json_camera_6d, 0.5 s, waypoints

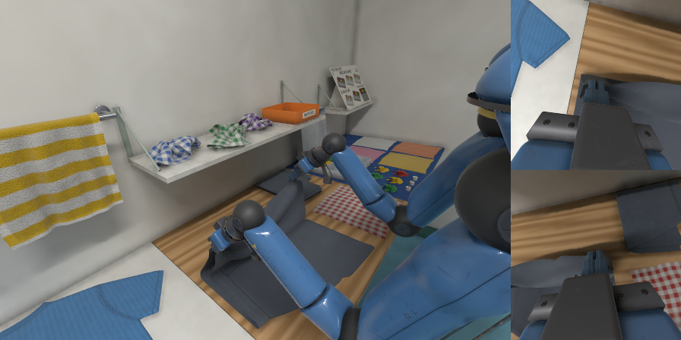R 149 24 940, -47 48 74, 67 -34 66, 4. L -114 224 712, -44 53 72, 67 -34 66, 3. Base. Camera 1408, -6 -91 -41
{"right": {"position": [0.149, 0.024, 0.940], "rotation": [-0.567, -0.807, 0.167, 0.675, -0.338, 0.656], "gripper": 0.004}, "left": {"position": [-0.114, 0.224, 0.712], "rotation": [-0.596, -0.777, 0.205, 0.671, -0.341, 0.658], "gripper": 0.003}, "base": [0.000, 0.000, 0.000]}

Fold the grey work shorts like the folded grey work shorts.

{"right": {"position": [0.136, 0.019, 0.953], "rotation": [-0.566, -0.807, 0.165, 0.675, -0.339, 0.656], "gripper": 0.003}, "left": {"position": [-0.126, 0.219, 0.724], "rotation": [-0.595, -0.777, 0.204, 0.671, -0.341, 0.658], "gripper": 0.006}, "base": [-0.020, 0.003, 0.000]}
